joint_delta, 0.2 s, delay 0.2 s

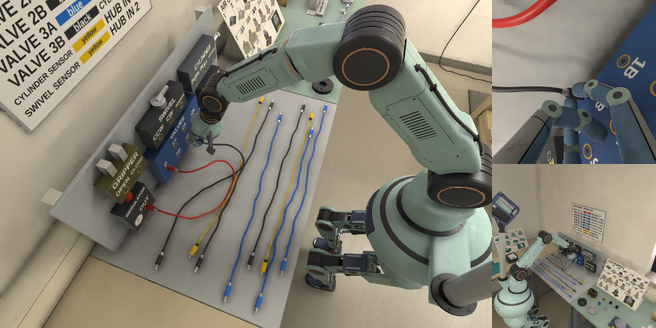R joints 1 34 87 0 30 -1, 620 -6 62, 33 0 -95, 95 0 33, 18, tips 0 28 102, 11 0 143, -12 2 143. Torso joints 216. Base. Camera 312 435 787, 17 -49 -86, -94 -34 1

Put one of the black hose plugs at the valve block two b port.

R497516487495493507497i480499488m519497488 B500500500
